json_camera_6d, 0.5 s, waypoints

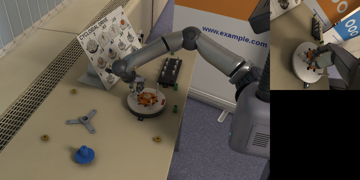R 5 6 1328, 1 79 61, 73 -42 54, 12, tips 13 27 105, 21 51 106, 5 50 105, -8 36 48. Base. Camera 903, 0 -79 -61
{"arm": {"position": [0.005, 0.006, 1.328], "rotation": [-0.683, -0.445, 0.579, 0.730, -0.423, 0.537], "gripper": 0.012, "thumb": [0.013, 0.027, 0.105], "index": [0.021, 0.051, 0.106], "middle": [0.005, 0.050, 0.105], "ring": [-0.008, 0.036, 0.048]}, "base": [0.000, 0.000, 0.000]}

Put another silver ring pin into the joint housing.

{"arm": {"position": [0.111, -0.089, 1.454], "rotation": [-0.637, -0.470, 0.611, 0.771, -0.384, 0.508], "gripper": 0.023, "thumb": [0.013, 0.022, 0.105], "index": [0.020, 0.057, 0.105], "middle": [0.005, 0.057, 0.105], "ring": [-0.008, 0.034, 0.055]}, "base": [0.000, 0.000, -0.001]}
